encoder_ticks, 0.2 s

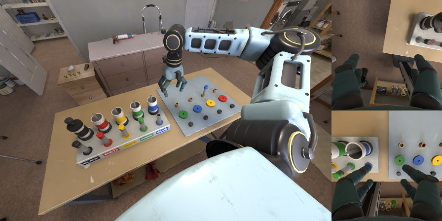R joints 129 68 -123 112 104 -88 140, 431 -308 228, 0 0 -100, -17 -99 0, 65, tips 18 -40 131, 19 40 131, -19 40 131, -19 -40 131. L joints -16 130 20 98 -52 85 -71, 442 361 323, 0 0 -100, 0 -100 0, 112, tips 19 66 131, 19 -66 131, -19 -66 131, -19 66 131. Torso joints 717. Base. Head -35 52. Camera 114 -44 590, 50 -36 -79, -58 -81 0
3514,2821,649,3323,3230,1043,3637,65,18,-40,131,19,40,131,-19,40,131,-19,-40,131,1871,3526,2275,3166,1456,3013,1241,112,19,66,131,19,-66,131,-19,-66,131,-19,66,131,717,0,0,2048,1644,2639

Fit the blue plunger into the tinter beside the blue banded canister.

3489,2914,660,3264,3168,1008,3507,65,18,-41,131,19,41,131,-19,40,131,-19,-40,131,1871,3527,2275,3166,1456,3013,1242,112,19,66,131,19,-66,131,-19,-66,131,-19,66,131,717,0,0,2048,1645,2639
